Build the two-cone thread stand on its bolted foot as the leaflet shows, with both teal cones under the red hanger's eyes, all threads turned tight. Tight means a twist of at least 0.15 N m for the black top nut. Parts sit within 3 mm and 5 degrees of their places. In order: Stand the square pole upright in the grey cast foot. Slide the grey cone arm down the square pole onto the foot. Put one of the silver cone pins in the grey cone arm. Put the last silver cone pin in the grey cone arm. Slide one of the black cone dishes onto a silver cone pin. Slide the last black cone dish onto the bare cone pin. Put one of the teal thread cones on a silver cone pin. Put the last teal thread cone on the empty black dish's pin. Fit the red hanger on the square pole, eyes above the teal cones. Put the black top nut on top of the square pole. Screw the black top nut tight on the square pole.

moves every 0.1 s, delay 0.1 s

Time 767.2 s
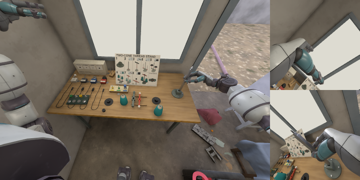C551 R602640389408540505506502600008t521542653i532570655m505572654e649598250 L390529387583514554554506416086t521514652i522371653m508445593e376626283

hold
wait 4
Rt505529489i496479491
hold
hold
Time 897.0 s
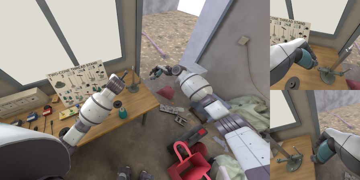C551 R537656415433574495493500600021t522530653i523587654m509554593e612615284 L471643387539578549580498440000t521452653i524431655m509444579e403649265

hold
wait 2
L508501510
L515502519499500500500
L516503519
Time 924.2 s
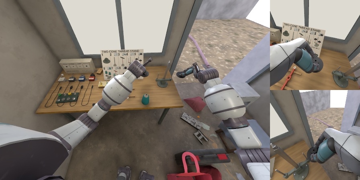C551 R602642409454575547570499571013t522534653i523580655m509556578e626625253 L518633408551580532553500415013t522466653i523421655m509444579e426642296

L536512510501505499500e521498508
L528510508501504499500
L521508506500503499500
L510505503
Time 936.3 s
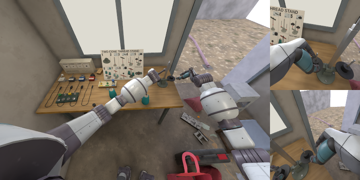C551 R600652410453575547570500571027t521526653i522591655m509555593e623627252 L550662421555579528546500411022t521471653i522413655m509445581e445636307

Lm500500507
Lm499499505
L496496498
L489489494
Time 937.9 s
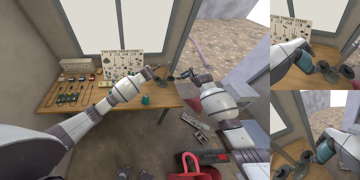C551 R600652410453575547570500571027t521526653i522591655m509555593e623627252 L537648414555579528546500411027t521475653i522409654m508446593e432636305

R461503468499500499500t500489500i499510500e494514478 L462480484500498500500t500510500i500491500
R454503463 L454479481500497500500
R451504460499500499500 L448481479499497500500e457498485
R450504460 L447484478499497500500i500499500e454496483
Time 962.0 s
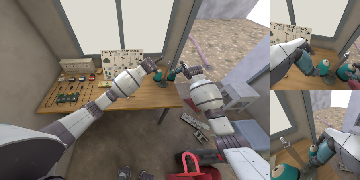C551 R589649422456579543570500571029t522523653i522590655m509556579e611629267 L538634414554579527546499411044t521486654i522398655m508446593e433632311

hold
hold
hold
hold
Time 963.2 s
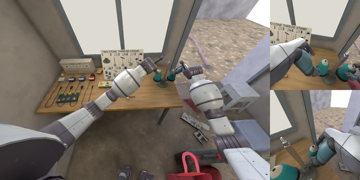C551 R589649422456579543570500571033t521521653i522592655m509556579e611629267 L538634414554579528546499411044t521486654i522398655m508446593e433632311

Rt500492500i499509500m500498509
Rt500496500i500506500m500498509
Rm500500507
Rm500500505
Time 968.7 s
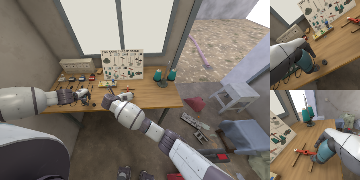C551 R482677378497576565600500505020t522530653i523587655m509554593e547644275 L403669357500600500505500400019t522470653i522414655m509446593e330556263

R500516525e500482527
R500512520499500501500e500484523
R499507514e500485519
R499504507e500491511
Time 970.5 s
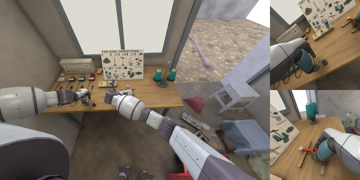C551 R482684389497576565600500504010t521536653i523579655m509554593e548634289 L403669357500600500505500400019t522470653i522414655m509446593e330556262

Rt501514496i502488496
Rm500500496
Ri501488497m500500496
Rm500500496
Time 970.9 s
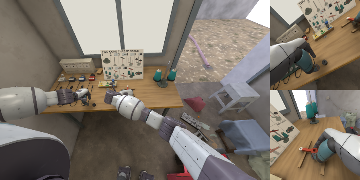C551 R482684389497576565600500504007t521538652i524577654m509554589e548634289 L403669357500600500505500400019t522470653i522414655m509446593e330556262

Rt502512497m500500496
hold
R500497500i502488496m500500496
R500483500e508489513
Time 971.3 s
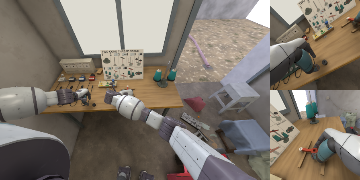C551 R482684389497576565600500504007t521538652i524577655m509554584e548634289 L403669357500600500505500400019t522470653i522414655m509446593e330556262

R502466500m500500496e517479524
R507451503500497500500e521485516
R514446504499495500500m500501498e525492507
R520441505499492500500e533490508
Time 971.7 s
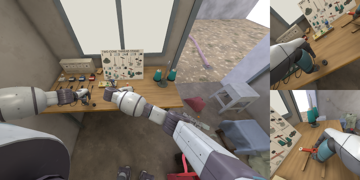C551 R483671390496576565600500506008t521538653i524577654m509554579e554629295 L403669357500600500505500400019t522470653i522414655m509446593e330556262

R524438507500491500500e539483512
R524440508500490500500e539480512
R525441509500490500500e539477512
R528443509500489500500e542476510
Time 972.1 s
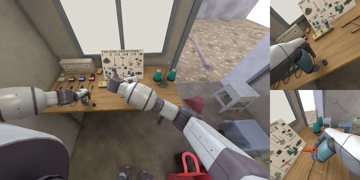C551 R491646392488576563598501518008t521538653i524577654m509555579e568623299 L402669356500600500505500400019t522470653i522414655m509446593e330556262

R532445510500487500500e547475506
R538450512500483500500e555474500
R545455514500481500500e563472493
R553464516500478500500e570472483 L501500500
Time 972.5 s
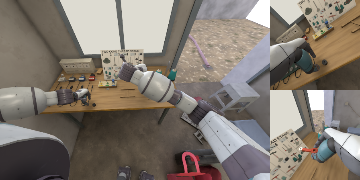C551 R504623396476577560593500537008t521538653i524577654m509555579e588612302 L403669356500600500505500400019t522470653i522414655m509446593e330556262

R557472519500476501500e573471474
R561481520500474501500e572471466
R563489521500473501500e567471462
R564496521500472501500e559470462
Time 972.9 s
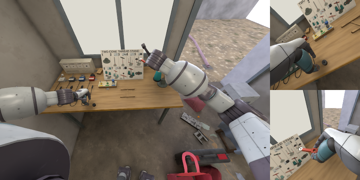C551 R526611404458577548575501566008t521538653i524577654m509555579e617600293 L403669357500600500505500400019t522470653i522414655m509446593e330556262

R564499522500473502500e549469467
R560500521501475502500
R556501520501477502500
R552503519500479501500
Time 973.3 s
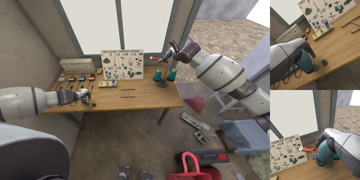C551 R551609412442577527544502590008t521538653i524577654m509555579e637587280 L403669357500600500505500400019t522470653i522414655m509446593e330556262

R549504519500480501500
R546506518500481501500
R543507517500483501500
R538506515501484500500
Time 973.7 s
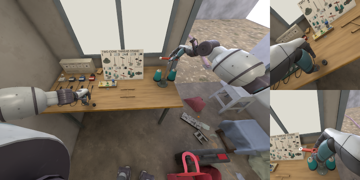C551 R571611418436576508515502599008t521538653i524577654m509555579e641580280 L403669357500600500505500400019t522470653i522414655m509446593e330556262

R530505512501487500500
R521504508500491500500
R510502504500495500500
R503501501
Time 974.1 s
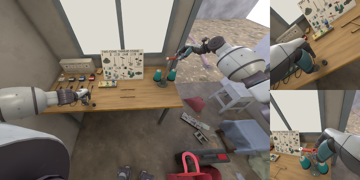C551 R584613422435576496496502600008t521538653i524577654m509555579e636581286 L403669356500600500505500400019t522470653i522414655m509446593e330556262

R500501499500500499500
hold
hold
hold
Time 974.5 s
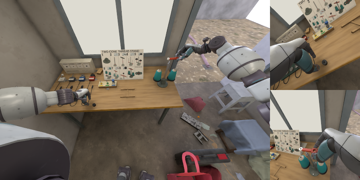C551 R585613423435576495494502600008t521538653i524577654m509555579e635581287 L403669357500600500505500400019t522470653i522414655m509446593e330556262

hold
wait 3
L505512502
L510523503
Rt503513497 L513528503
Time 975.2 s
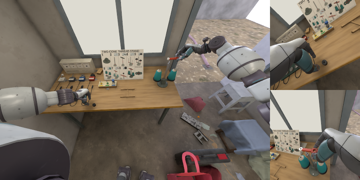C551 R585613423435576495495502600008t521538653i524577654m509555579e635581287 L403670357500600500505500400019t522470653i522414655m509446593e330559262

L511524503
L508519501
L506515500
L503508500
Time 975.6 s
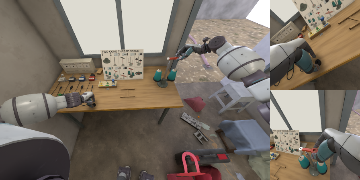C551 R585613423435576495495502600008t522538653i524577654m509555579e635581287 L408681358500600500505500400019t522470653i522414655m509446593e334574260

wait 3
L500501500
L500502500
L500500500
hold
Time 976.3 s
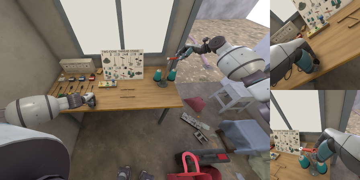C551 R585613423435576495495502600008t522538653i524577654m509555579e635581287 L408683358500600500505500400019t522470653i522415655m509446593e334577260

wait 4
Lt500499500
Lt500495500i501504500
Lt500494500i501505500
Lt500495500
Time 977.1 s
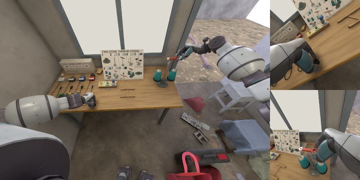C551 R585613423435576495495502600008t522538653i524577654m509555579e635581287 L408683358500600500505500400018t522468654i523415655m509446593e334577260

Lt500495500i500505500
L500501499t500499500i500501500
Lt500496499i500504499m500500499
Lt500493498i501508498m500501496
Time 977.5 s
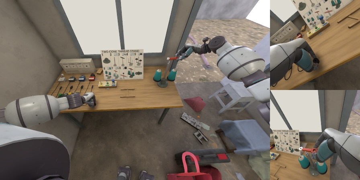C551 R585613423435576495495502600008t522538653i524577654m509555579e635581287 L408683358500600500505500400012t522464654i523418655m509446593e334577260

L500501500t500491497i501509497
Lm500500496
Lt501491498i502510498m500500496
Lm500500496
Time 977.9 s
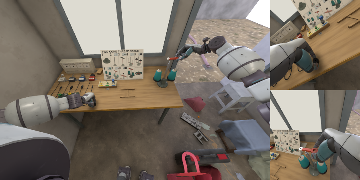C551 R585613423435576495495502600008t522538653i524577654m509555579e635581287 L408683358500600500505500400010t521463653i523419654m509446589e334577260

Lm500500496
hold
L501490500m500500496
L501473501
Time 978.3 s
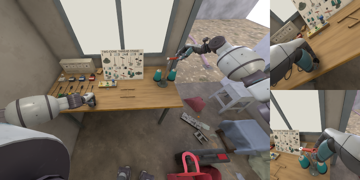C551 R585613423435576495495502600008t522538653i524577654m509555579e635581287 L408683358500600500505500400010t522463653i524420655m509446584e334577260

L507456505500499500500m500500497
L517447508499498500500m500499498
L528445511499497500500
L534446514500496500500m500498498
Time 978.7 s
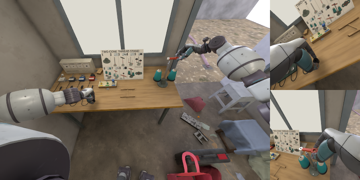C551 R585613423435576495495502600008t522538653i524577654m509555579e635581287 L412667360500600500507500400010t522463653i524420655m509446580e333568263

L538449516500496500500
L542452517499496500500
L547458519499496501500e532552535
L552464521500495501500
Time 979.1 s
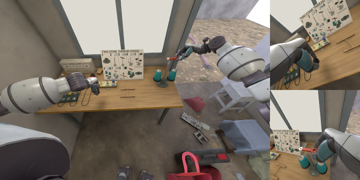C551 R585613423435576495495502600008t522538653i524577654m509555579e635581287 L427645366501600500513500401011t522463653i524420655m509444578e338580269

L557472523500494501500
L560479524500494500500
L561484524500494500500
L561489524500494501500e566530551
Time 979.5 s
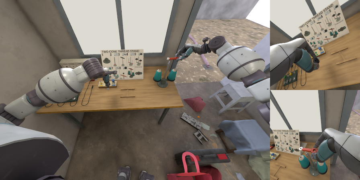C551 R585613423435576495495502600008t522538653i524577654m509555579e635581287 L450632375501600500521499402011t522463653i524420655m509444578e359602289

L562492524500494501500e567522549
L562494524501494501500e568516544
L562496524501494500500e568512539
L562495524501494500500e568506535
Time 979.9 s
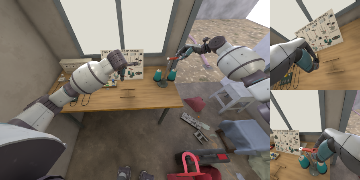C551 R585613423435576495495502600008t522538653i524577654m509555579e635581287 L475628385500600499530499405011t522463653i524420655m509444578e387613310

L562495524501494500500e567502532
L561494524501494500500e567497529
L559495523501494500500e564494525
L556494522501494500500e561490521
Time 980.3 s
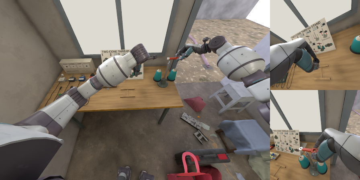C551 R585613423435576495495502600008t522538653i524577654m509555579e635581287 L501626396500600499538499408011t522463653i524420655m509444578e416614324

L550494519501494500500
L542494516501495500500
Rt501512497 L533496513501497500500
L526497511501498500500e524488509
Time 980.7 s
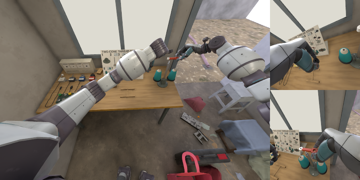C551 R585613423435576495495502600008t522538653i524577654m509555579e635581287 L523623405500600499546499411011t522463653i524420655m509444578e440610332

L516498507e512488508
L506499504e503494504
L500501501500500499500e499499500
Le498501500
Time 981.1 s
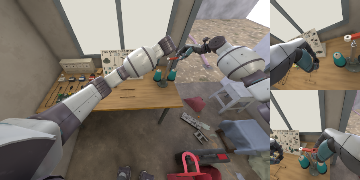C551 R585613423435576495495502600008t521538653i524577654m509555579e635581287 L531622408499600500548500412011t522463653i524420655m509444578e447605335

hold
hold
hold
hold
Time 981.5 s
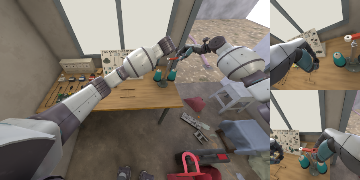C551 R585613423435576495495502600008t521538653i524577654m509555579e635581287 L531622408500600500548500412011t522463653i524420655m509444578e447605335

hold
hold
hold
hold
R488501499
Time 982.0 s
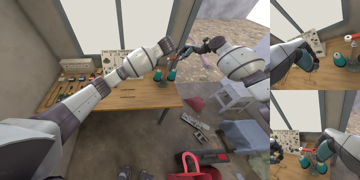C551 R585613423435576495495502600008t521538653i524577654m509555579e635581287 L530622408500600500548500412011t522463653i524420655m509444578e446605335

R477503498
R472504498499501500500 Lt502491498i500509498
R476503498
R483504498
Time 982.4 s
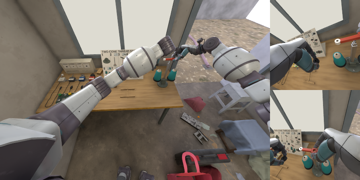C551 R576614422435576495495503600008t521538653i524577654m509555579e635582287 L530622408500600500548500412011t522463653i523420655m509444578e447605335

R489506499
R495505500
hold
hold
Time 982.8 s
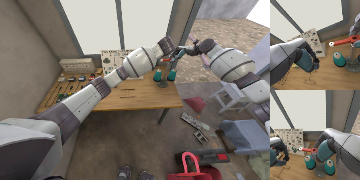C551 R572616422435576495496503600008t521538653i524577654m509555579e633584287 L530622408500600500548500412011t523463653i523420655m509444578e446605335

hold
hold
R500502500
R500504500
R500505500
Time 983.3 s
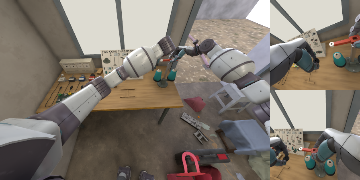C551 R572617422435576495495503600008t521538653i524577654m509555579e634584287 L530622408500600500548500412011t523463653i523420655m509444578e446605335

R500505500
R500505500
R500505499
R500505500
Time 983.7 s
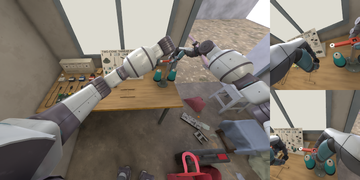C551 R572619422435576495495503600008t521538653i524577654m509555579e633585287 L530622408500600500548500412011t523463653i523420655m509444578e446605335

R500505500
R500505500
R500505500 Lt500491498
R500505500
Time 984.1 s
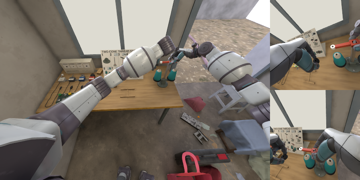C551 R572621421435576495495503600008t521538653i524577654m509555579e633586287 L530622408500600500548500412011t523463653i523420655m509444578e446605335

R500505500e501498500
R500505500e501498500
R501504500
R500506500500500499500
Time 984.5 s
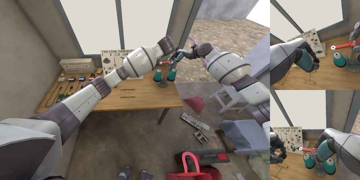C551 R572623422435576495495502600008t522538653i524577654m509555579e633586287 L530622408500600500548500412011t522463653i523420655m509444578e446605335

R500500500500500500500 L500500500
Lt500491498i502510497
hold
hold
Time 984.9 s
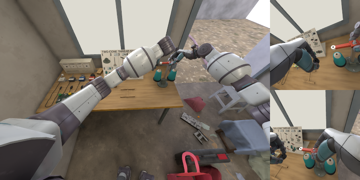C551 R572623422435576495495502600008t522538653i524577654m509555579e633586287 L530622408500600500548500412011t522463653i523420655m509444578e446605335

hold
hold
Rt501509498i501492498
R500500500500500499500t500503499i500498499
Rt500499500i500501500
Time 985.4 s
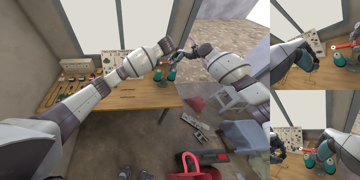C551 R572623422435576495495502600008t522538653i524577654m509555579e633586287 L530622408500600500548500412011t522463653i524420655m509444578e446605335

hold
Rt500499500
Rt500499500i500501500
Rt500497500i499503500
Rt500494500i499507500m500499505
Rm500500507
